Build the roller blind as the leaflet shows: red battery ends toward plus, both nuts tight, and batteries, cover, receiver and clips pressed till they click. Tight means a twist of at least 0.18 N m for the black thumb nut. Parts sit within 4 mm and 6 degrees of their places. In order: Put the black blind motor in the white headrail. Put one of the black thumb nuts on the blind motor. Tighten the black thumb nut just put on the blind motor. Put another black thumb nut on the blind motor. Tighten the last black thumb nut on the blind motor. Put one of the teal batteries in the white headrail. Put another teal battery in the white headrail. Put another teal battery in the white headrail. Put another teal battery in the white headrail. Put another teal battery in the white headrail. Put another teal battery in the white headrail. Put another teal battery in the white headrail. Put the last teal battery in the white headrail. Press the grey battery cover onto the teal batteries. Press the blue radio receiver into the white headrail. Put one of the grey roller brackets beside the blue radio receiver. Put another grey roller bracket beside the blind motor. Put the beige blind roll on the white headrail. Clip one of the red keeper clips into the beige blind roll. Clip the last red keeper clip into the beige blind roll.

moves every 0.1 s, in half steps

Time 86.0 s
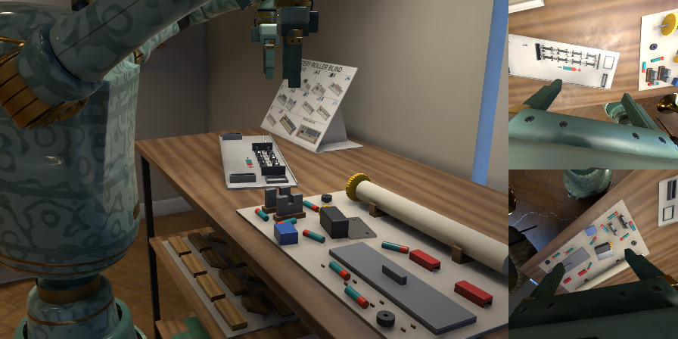C517 R518530488500600500496500600110e490482421 L510540594500600500503500400110e446501624

R498500499500500500460 L498498499
R498498499500500500460 L488504498
R500498500500500500463 L469514495
L445532493
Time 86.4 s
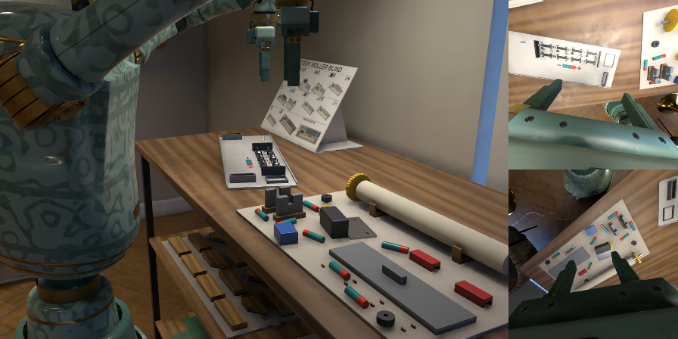C517 R518530488500600500496500600058e490482421 L505542593500600500503500400110e444502625

L423548490
L422562489
L431568490
R498500499 L454562493
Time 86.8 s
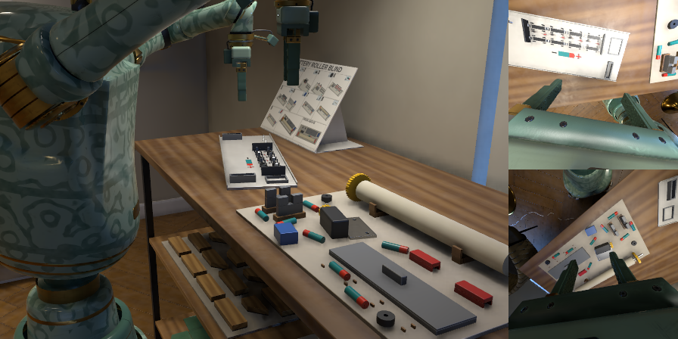C517 R518530488500600500496500600058e490482421 L491555591500600500503500400110e433513630

L477546497
L490526497
hold
hold
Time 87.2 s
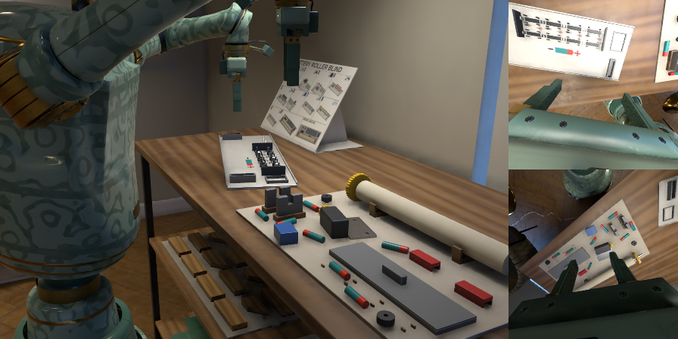C517 R518530488500600500496500600058e490482421 L489560591500600500503500400110e430517631

hold
L500500500
R500500500 L500502500
R500512500e503510499 L500512500e504518500
R502530501e508526498 L500528500e508542502
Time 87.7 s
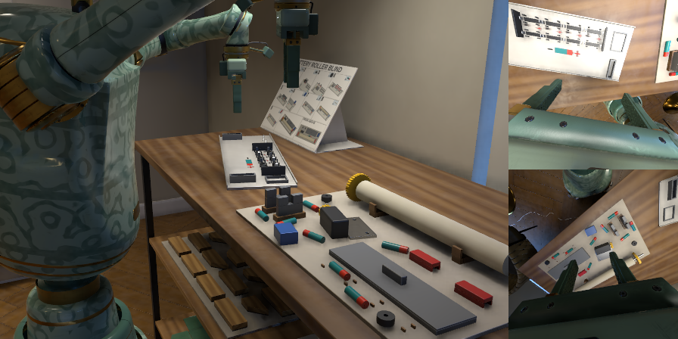C517 R518532488500600500496500600058e490483421 L489562591500600500503500400110e430518631

R503546499e514540496 L502544501499500502500e510560503
R503554499e516548495 L502554501e508562502
R500556500e517550493 L500556500e505562503
R498548499e516548495 L498550499e505558503
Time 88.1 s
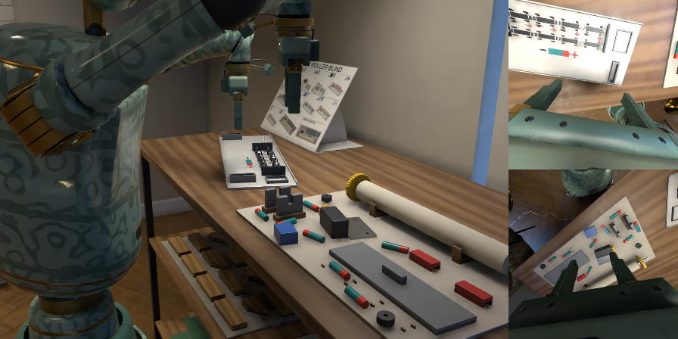C517 R518544488500600500496500600058e494493420 L489573591499600500503500400110e432530632

R498544499e516546495 L498546499e504554502
R496538498e515542494 L498538499e504550502
R496524500e509532496 L498524499e502540501
R496506500 L497508501501500498500
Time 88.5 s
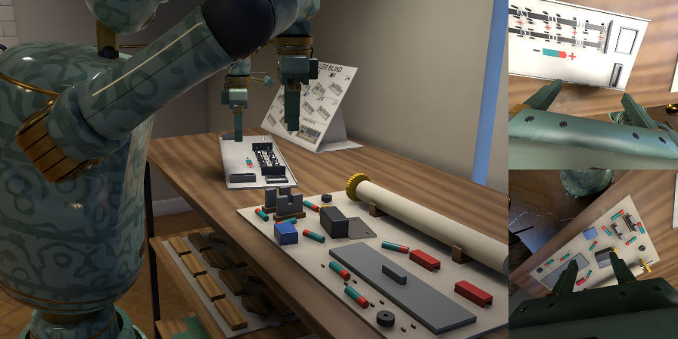C517 R518550488500600500496500600058e496501419 L489580591499600500503500400110e432541632

R496496500
hold
hold
hold
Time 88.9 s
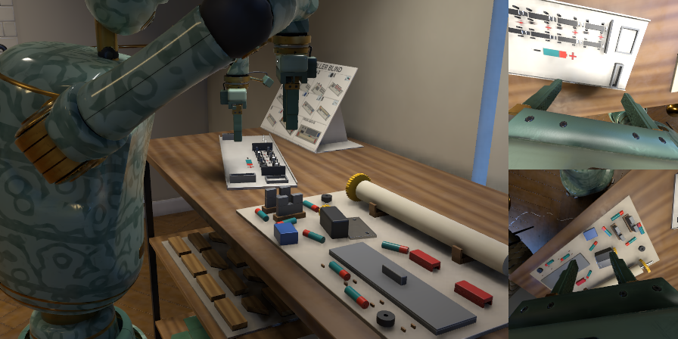C517 R518550488500600500496500600058e496501418 L489580591500600500503500400110e432541632

R504498502500522500500 L498500499
R507494504500548500500
R513504505500578500500
R518518505500602500500
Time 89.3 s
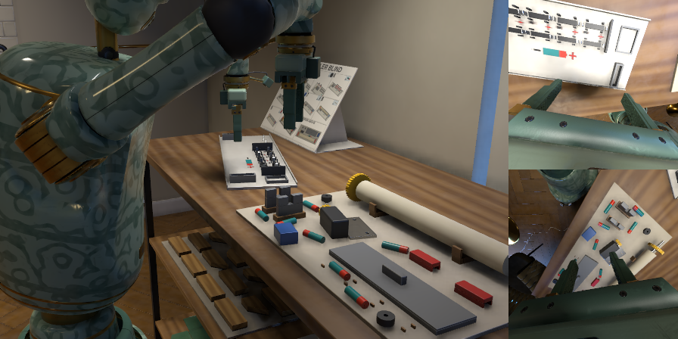C517 R520551489500600500536500593058e497501420 L489580591500600500503500400110e432541632

R519530506500616500500
R519534506500620500500
R521536507501618498500
R521538507501620498500
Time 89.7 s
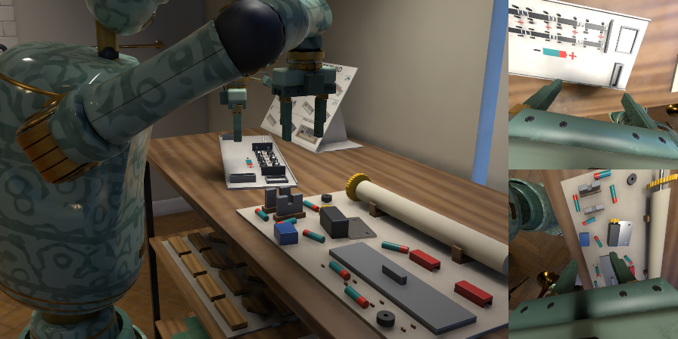C517 R524557490500600500590500543058e500506421 L489580591500600500503500400110e432541632

R519540506500620500500
R519542506500620500500
R521542507500620500500
R521544507500620500500
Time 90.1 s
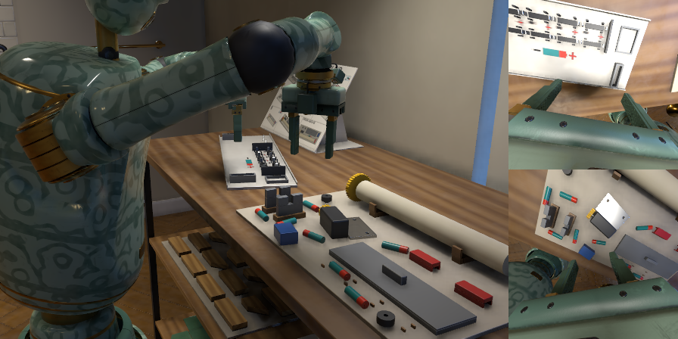C517 R529567492499600500586501449058e503513423 L489580591500600500503500400110e432541632

R521544507498620499500
R519544506498618499500
R519546506501620498500
R519548506501620498500
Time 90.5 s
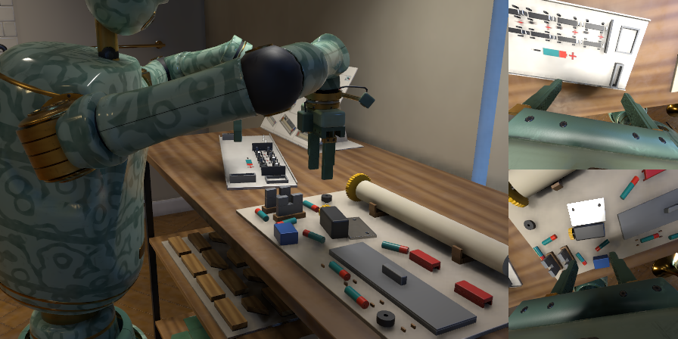C517 R533575493500600500528500404058e506521425 L489580591500600500503500400110e432541632

R519548506500620500500e515552510
R521548507498620499500
R521550507498620499500
R519550506501618498500
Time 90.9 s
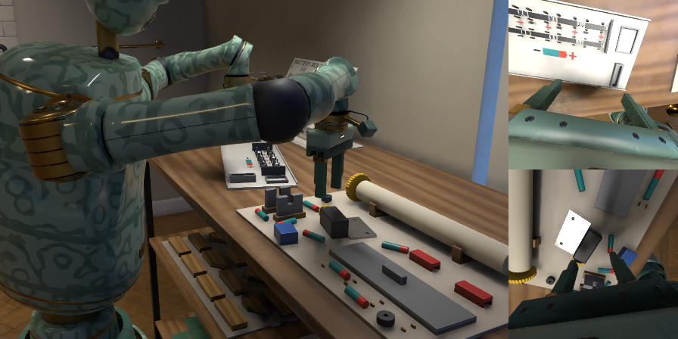C517 R537585494500600500445500417058e509531427 L489580591500600500503500400110e432541632

R518550505501610498500
R516548504500598500500
R512538504500572500500
R507528504500544500500
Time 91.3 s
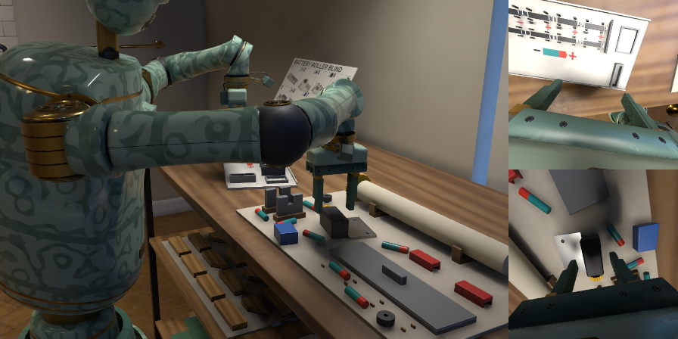C517 R541596496500600500403500475058e510540429 L489580591500600500503500400110e432541632

R504512502500520500500
R500504500
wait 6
R498498499
hold
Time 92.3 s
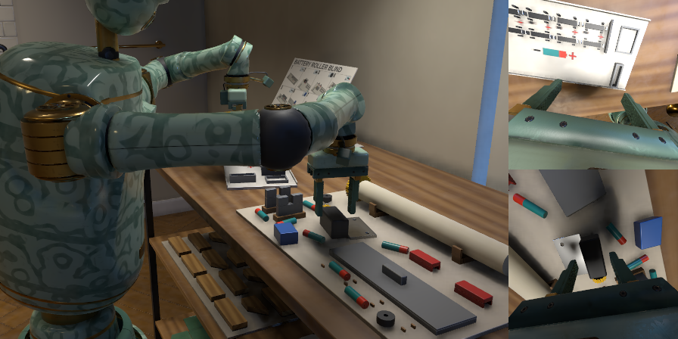C517 R541597496499600500402499480058e510541430 L489580591500600500503500400110e432541632

hold
R497498501
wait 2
R497516501499500497500
R496530503
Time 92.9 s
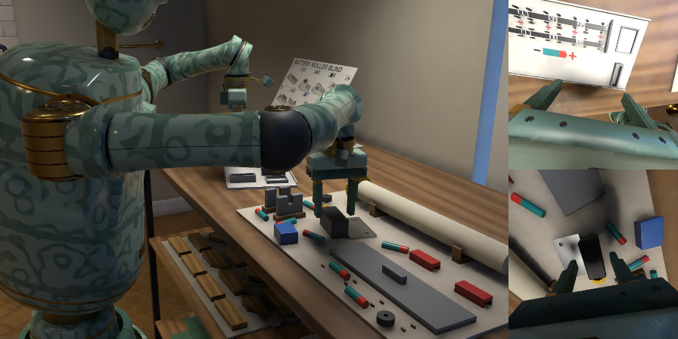C517 R541599496500600500402500480058e510542430 L489580591500600500503500400110e432541632

R497534501
R498526499
R498514499
hold
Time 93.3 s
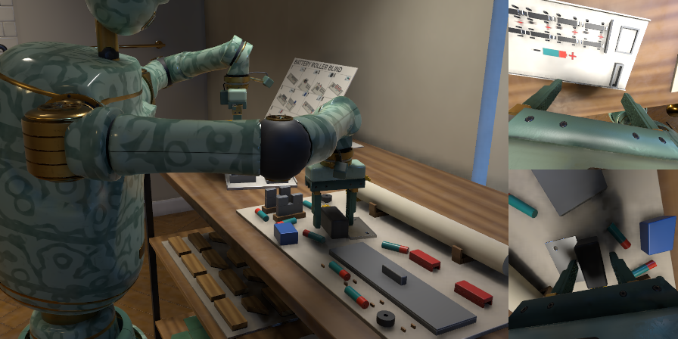C517 R541604496500600500402500480058e510545430 L489580591500600500503500400110e432541632

R500500500
R500500500500500500466
hold
hold
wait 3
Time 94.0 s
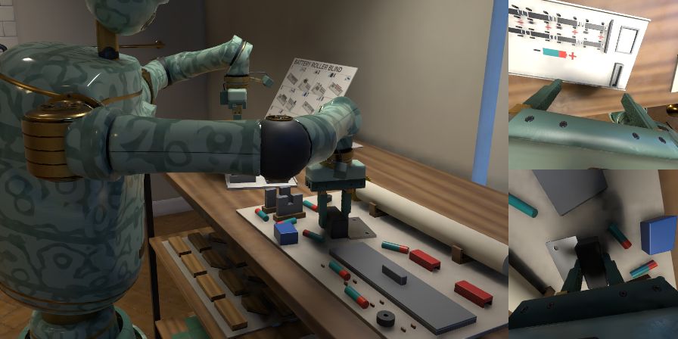C517 R541604496501600500402500480036e510545430 L489580591500600500503500400110e432541632

R498480499
R498462499
R500442500
R497432501
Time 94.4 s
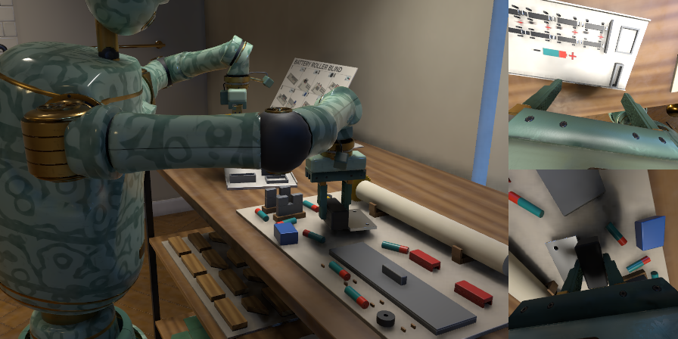C517 R541599496500600500402500480036e510541430 L489580591500600500503500400110e432541632

R497428501
R498434499
R500448500
R500466500
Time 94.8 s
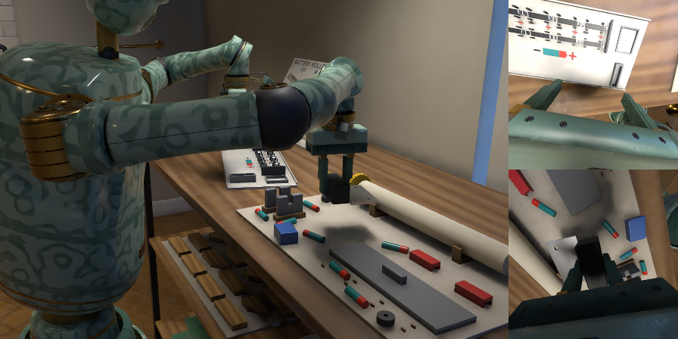C517 R541585496501600500402501480036e510533430 L489580591500600500503500400110e432541632

R498482499
hold
hold
hold
B500502502
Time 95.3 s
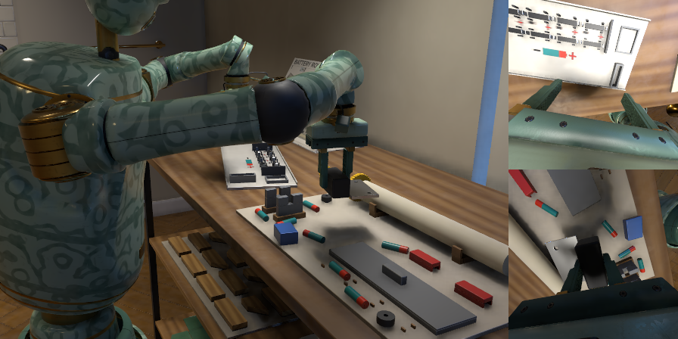C517 R541583496500600500402500480036e509532430 L489580591500600500503500400110e432541632

B500506508
B500513516
B501521525
B501528533
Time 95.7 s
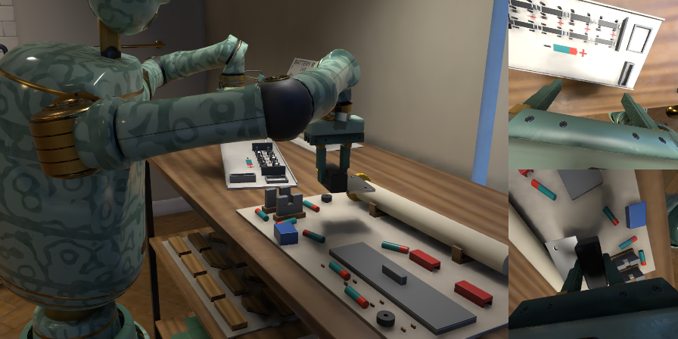C517 R540583507500600500403500476036e512532440 L484580599500600500507500400110e426541639

B500534541
B499540548
R496496503 B499545555
B500550561
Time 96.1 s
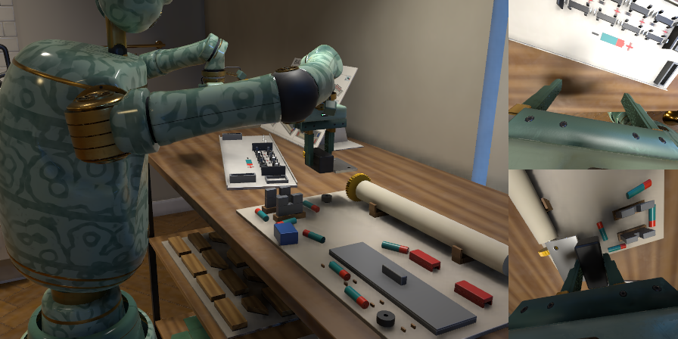C517 R536583541500600500407500463036e517532471 L468580626500600500521500402110e405541656

B499555566
B499558570
B499560573
B498562575
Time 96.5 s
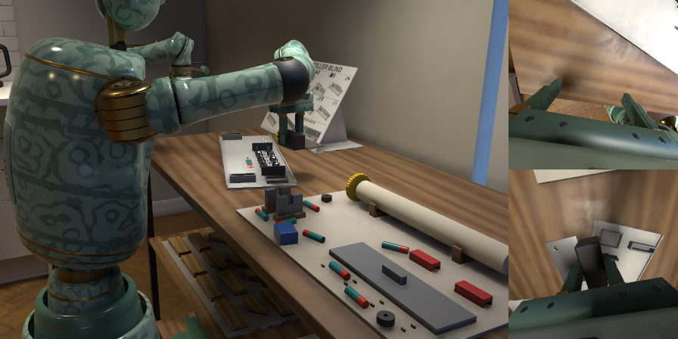C517 R522583591500600500416500445036e517532518 L438580660500600500540500408110e370541677

B498563575
B498563575
B499562574
B499560572
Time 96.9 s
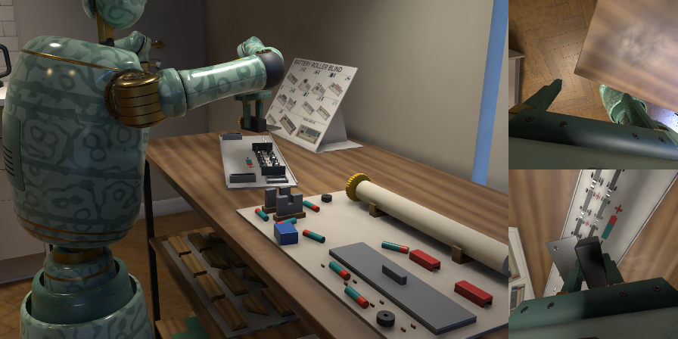C517 R494583641500600500430500428036e506532569 L398580690500600500559500419110e328541692

B499556568
B499553564
B499548558
R502498496502500501500 B499544552
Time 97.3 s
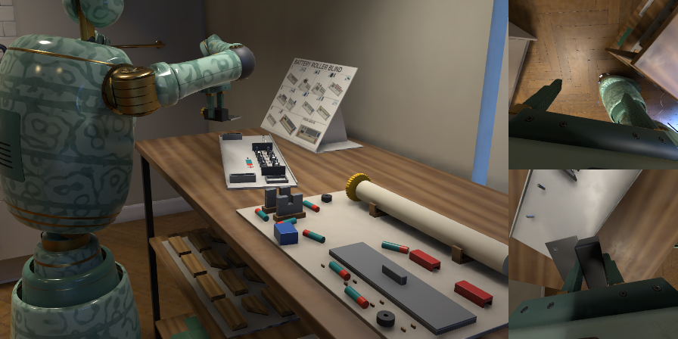C517 R463583678501600500445500417036e488532609 L359580708500600500573500431110e290541697

B500538545
B500531538
B500524530
R502496496 B500518521
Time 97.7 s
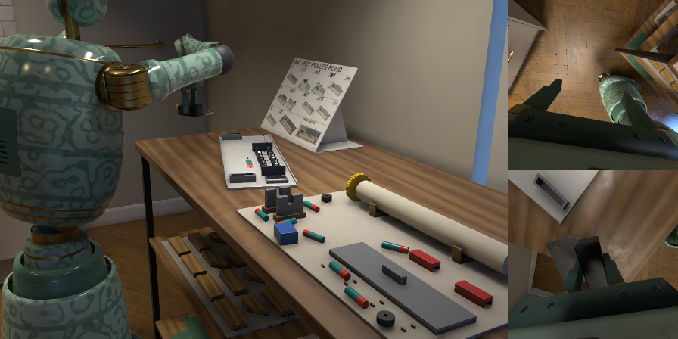C517 R441583697500600500455500411036e473532631 L334580715500600500580500440110e266541696

B501511512
hold
hold
hold
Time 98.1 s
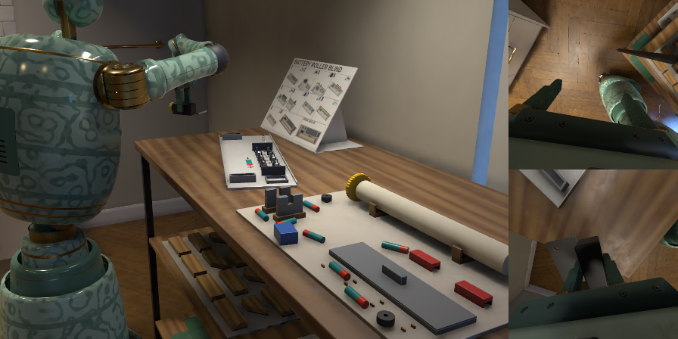C517 R437583700500600500457500410036e470532635 L330580716500600500581500442110e262541696

hold
hold
hold
hold
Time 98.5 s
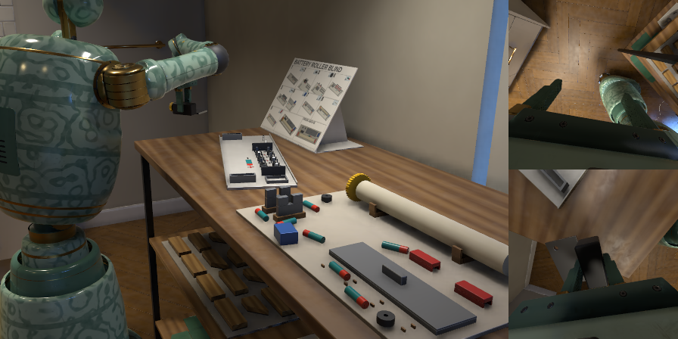C517 R436583700500600500457500410036e470532635 L329580716500600500581500442110e262541696

hold
hold
R513488493500506500500
R528478486500514500500
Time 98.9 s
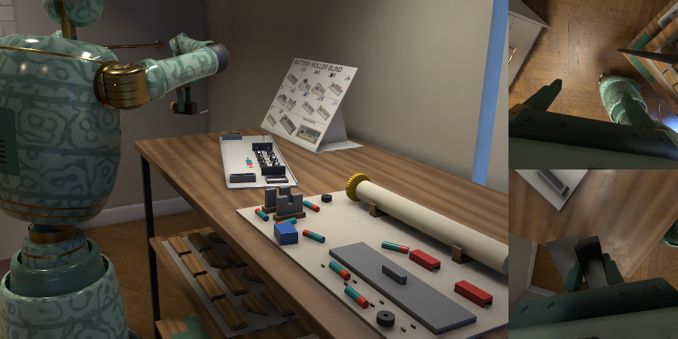C517 R438581699500600500454500411036e471532635 L330580716500600500581500442110e262541696

R552482476500526500500
R572496468500538500500
R593510459500548500500
R608518452500554500500
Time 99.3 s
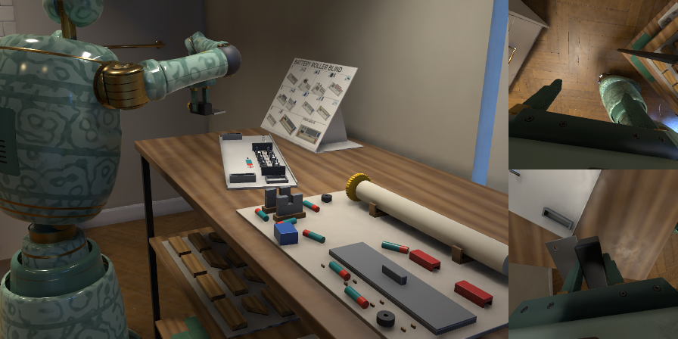C517 R455582692500600501431501428036e480532626 L330580716500600500581500442110e262541696

R613524447500558500500
R614530448500560500500
R611536451500558500500
R607538453500554500500
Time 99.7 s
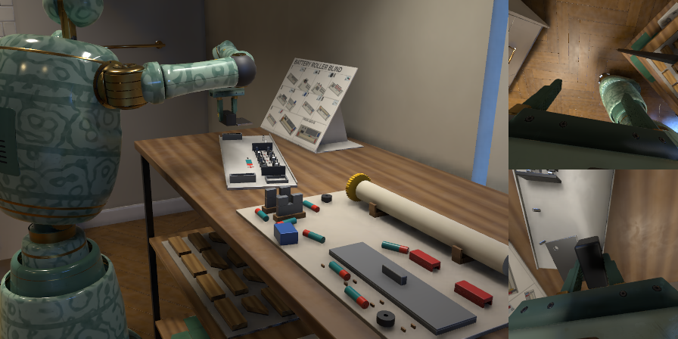C517 R478589682500600501407500463036e490538611 L330580716500600500581500442110e262541696

R591536458498546499500
R573532467498538499500
R548526478500526500500
R527520487500514500500
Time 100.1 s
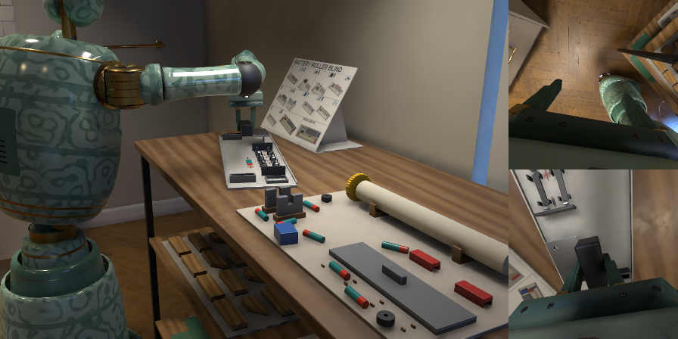C517 R492596676499600501401500487036e494542603 L330580716500600500581500442110e262541696

R512508495501506498500
hold
R498498499
hold
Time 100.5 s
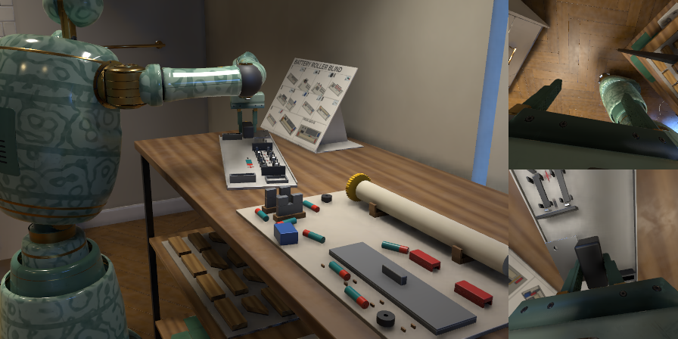C517 R493597676500600501401500488036e494543602 L330580716500600500581500442110e262541696

hold
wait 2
R499504497
R499512497
R501512498
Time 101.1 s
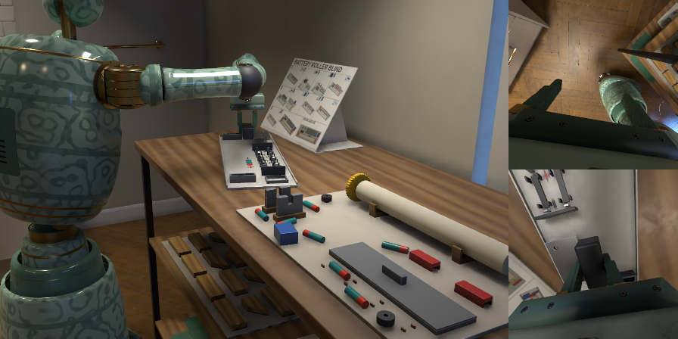C517 R493598676500600501401500488036e494544602 L330580716500600500581500442110e262541696

R500504500
R501500498
hold
R500498500
R499500502
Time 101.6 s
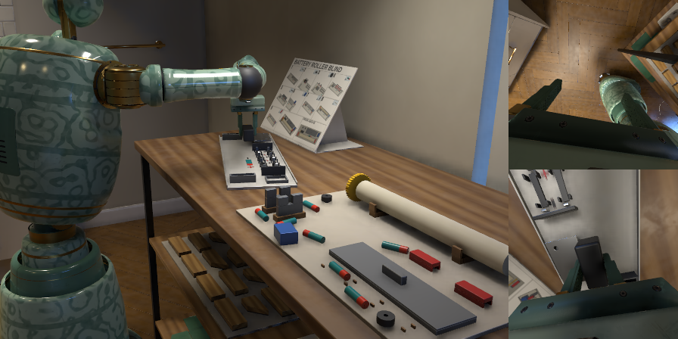C517 R493599676500600501401500488036e494545602 L330580716500600500581500442110e262541696

R497500501
R495498497
R497502496
R501508498
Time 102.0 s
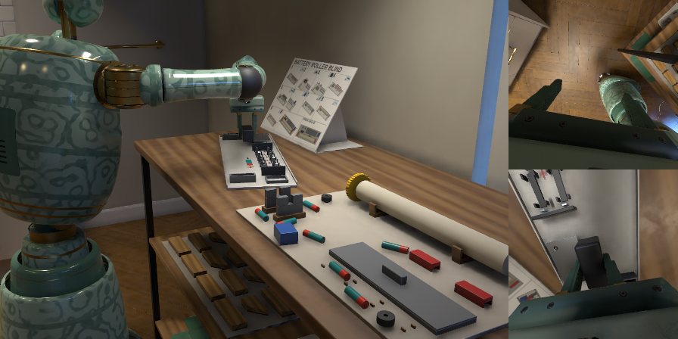C517 R493600676500600501401501488036e494545602 L330580716500600500581500442110e262541696

R501514498
R500516500
R500514500
R500512500
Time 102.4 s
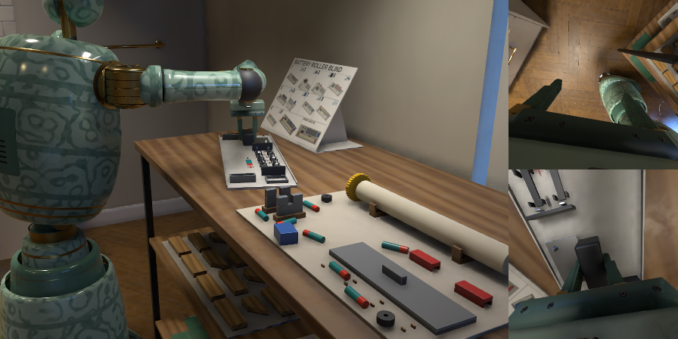C517 R493603676500600501401500488036e494547602 L330580716500600500581500442110e262541696

hold
hold
hold
R498502499502500501523
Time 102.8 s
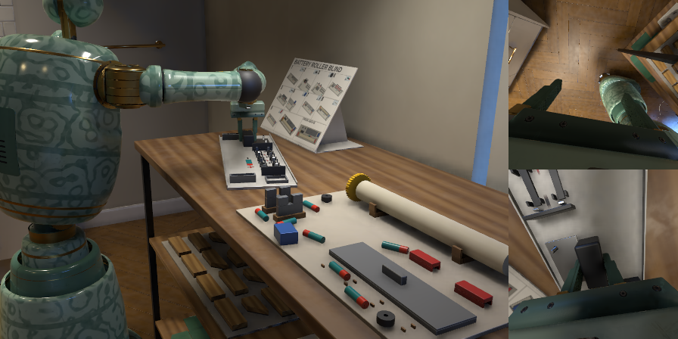C517 R493604676500600501401500488036e494547602 L330580716500600500581500442110e262541696

hold
hold
hold
R501486498
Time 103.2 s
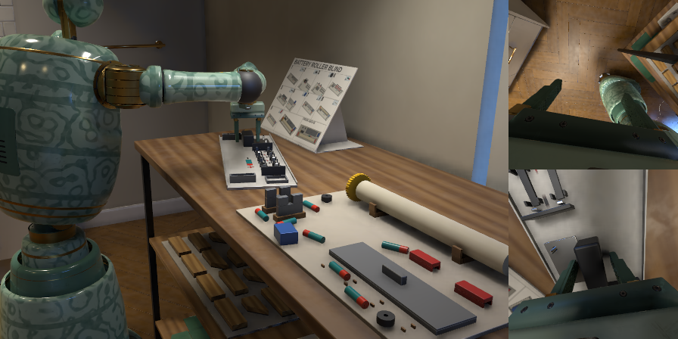C517 R493604676500600501401500488059e494548602 L330580716500600500581500442110e262541696

R501466498
R504448488500496500500
R511442467498492499500
R524450435498486499500
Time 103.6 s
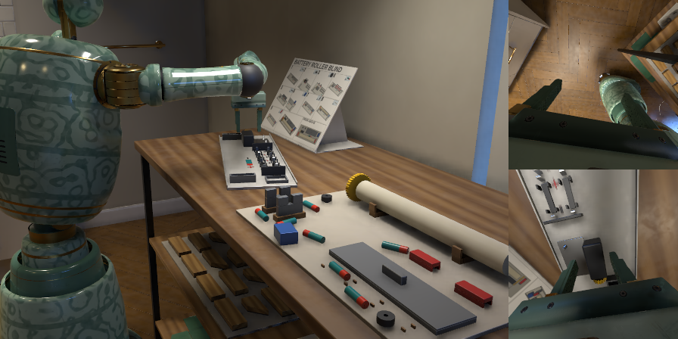C517 R495594671500600501401500484059e495543599 L330580716500600500581500442110e262541696

R534468403500478500500
R542482380500472500479
R545492370500470500500
R546496368497470501500
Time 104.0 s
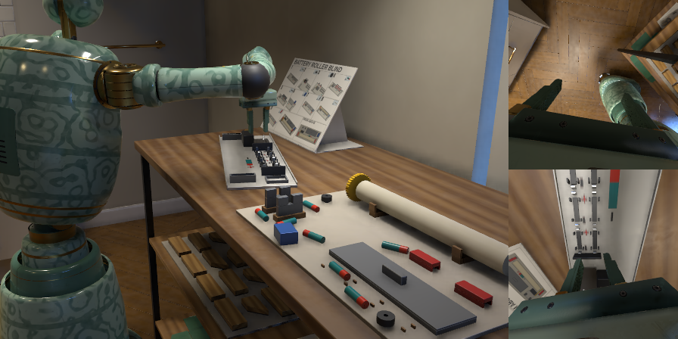C517 R502591650501600502405501468038e499540576 L330580716500600500581500442110e262541696

R548498369497470501500
R548500369497470501500
R548502369498468499500
R546504368498468499500
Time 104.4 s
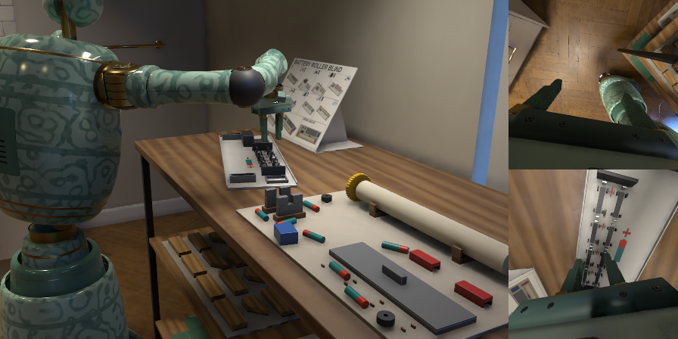C517 R512591623501600501415501448038e495541552 L330580716500600500581500442110e262541696

R546504368498470499500
R548506369497470501500
R549506367497470501500
R549508367498470499500
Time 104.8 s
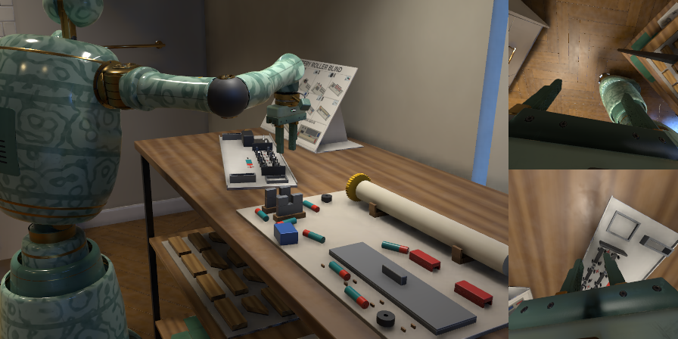C517 R523592593500600501430501429038e486543533 L330580716500600500581500442110e262541696

R547508366498470499500e456514435
R548508369498470499500
R548510369498470499500
R548512369498470499500
